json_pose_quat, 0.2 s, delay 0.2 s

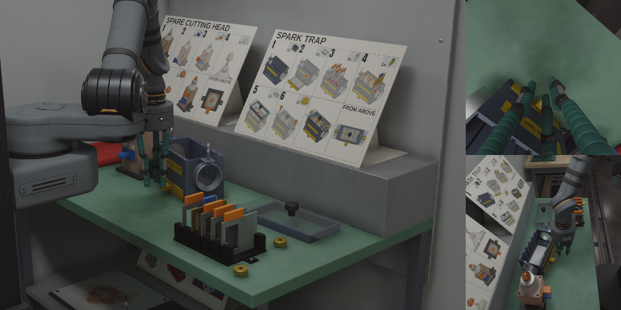R 438 134 56, 1 -1 -100, -97 25 -1, 29. Camera -563 -1228 625, 65 70 -29, 73 -68 1
{"arm": {"position": [0.438, 0.134, 0.056], "rotation": [0.000, 0.611, -0.792, 0.006], "gripper": 0.029}}

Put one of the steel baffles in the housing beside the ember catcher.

{"arm": {"position": [0.414, 0.050, 0.092], "rotation": [0.002, 0.705, -0.709, 0.002], "gripper": 0.025}}
